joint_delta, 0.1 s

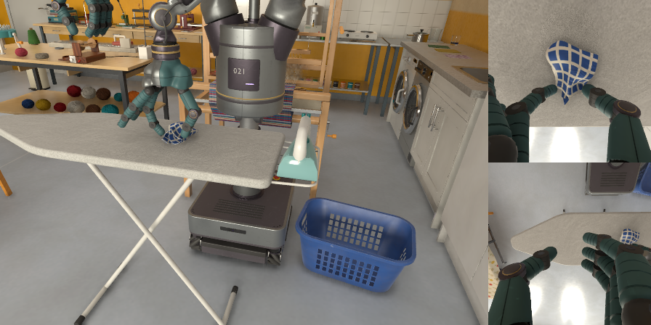R joints 32 15 12 106 -27 55 -96, 562 -486 1213, 0 1 -100, 0 100 1, 60, tips 0 -45 232, 37 42 235, 0 43 235, -37 43 235. L joints -4 70 25 85 -60 52 -26, 688 -119 922, 0 1 -100, 0 100 1, 59, tips 0 45 232, 37 -164 207, 0 -42 235, -37 -163 207. Torso joints 246. Camera 1642 345 1340, -87 -19 -46, -23 97 3

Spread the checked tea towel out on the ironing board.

R500499500501500500500501t500500500i500500500m500500500r500500500 L499490504503506507497499t500500500i500500500m500500500r500500500
